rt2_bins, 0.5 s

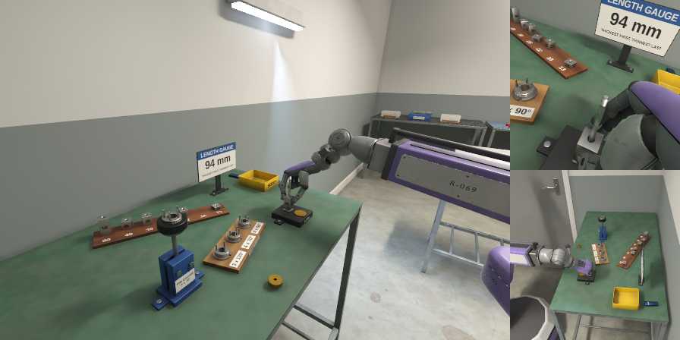R 616 -209 62, 15 40 -90, 93 -36 0, 19, tips 16 31 122, 23 65 122, 7 65 122, -8 29 64, -17 31 57. Base. Camera 547 505 400, 23 -91 -33, -97 -25 1

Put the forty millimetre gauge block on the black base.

0 128 128 125 128 128 128 243 127 120 131 128 132 129 129 132 130 128 128 128 128 128 128 128 128 128
